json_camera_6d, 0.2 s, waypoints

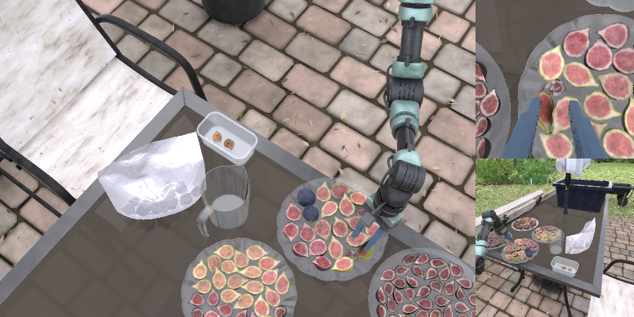R 294 192 1430, -23 64 74, -61 -68 40, 32. Camera 1442, -5 -47 -88
{"arm": {"position": [0.294, 0.192, 1.430], "rotation": [-0.760, 0.358, -0.543, -0.609, -0.684, 0.401], "gripper": 0.032}}

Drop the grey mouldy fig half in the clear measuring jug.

{"arm": {"position": [0.293, 0.194, 1.430], "rotation": [-0.764, 0.370, -0.528, -0.609, -0.683, 0.402], "gripper": 0.045}}
